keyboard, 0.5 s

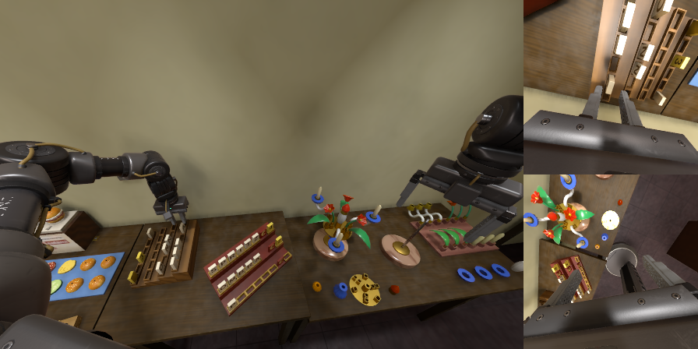R 372 307 239, 0 100 0, 65 0 -76, 110. L -350 612 456, -1 100 0, -99 -1 -15, 31. Camera 774, 0 62 78, 100 0 0

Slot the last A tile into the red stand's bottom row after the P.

L> f37
